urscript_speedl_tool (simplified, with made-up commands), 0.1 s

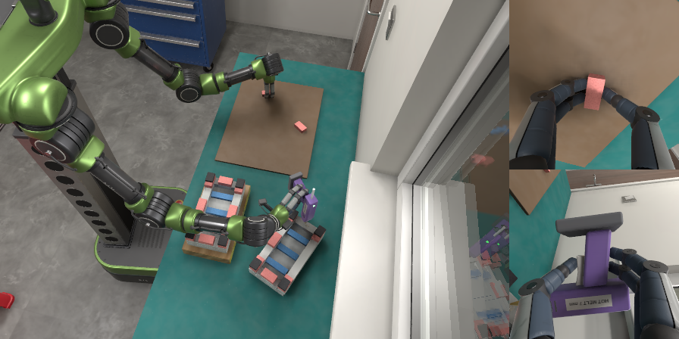R 163 1121 620, 68 0 73, 0 -100 0, 41, tips 0 -32 145, 12 28 146, -12 25 146. L 66 1275 1231, 0 100 0, -17 0 99, 19, tips 0 18 144, 12 -17 146, -12 -19 146. Base. Camera 1302, 1 84 54, 100 -1 0

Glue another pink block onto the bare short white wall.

right: speedl(in_tool([0.000, 0.000, 0.000, 0.00, 0.00, 0.00]), a=5)
right: rq_move(201)
right: set_thumb([0.000, 0.000, 0.000])
right: set_index([0.000, 0.000, 0.000])
right: set_middle([0.000, 0.000, 0.000])
left: speedl(in_tool([0.000, 0.001, -0.005, 0.00, 0.00, 0.00]), a=5)
left: rq_move(247)
left: set_thumb([0.000, 0.018, 0.011])
left: set_index([0.000, -0.014, 0.006])
left: set_middle([0.000, 0.000, 0.000])
set_base([0.000, 0.000, 0.00])
